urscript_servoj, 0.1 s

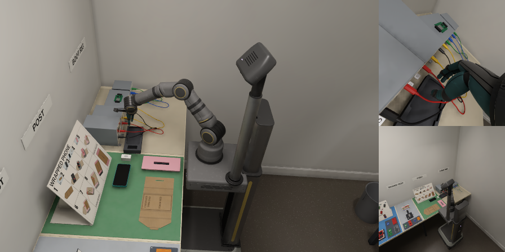R joints 32 39 18 87 -50 55 106, 517 -228 97, 8 12 -99, -6 -99 -13, 29, tips 13 19 104, 20 60 105, 6 60 105. Torso joints 589. Base. Camera 242 1213 1314, -4 -76 -65, -100 -2 8
servoj([0.5598, 0.6767, 0.3200, 1.5258, -0.8751, 0.9539, 1.8529])
rq_move(164)
set_thumb([0.013, 0.019, 0.104])
set_index([0.020, 0.060, 0.105])
set_middle([0.006, 0.060, 0.105])
set_torso([0.589])
set_base([0.000, 0.000, 0.0000])

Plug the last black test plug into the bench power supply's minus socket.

servoj([0.5682, 0.8440, 0.2733, 1.2734, -0.9434, 1.0240, 1.7418])
set_middle([0.006, 0.061, 0.105])
set_base([0.000, 0.000, 0.0002])
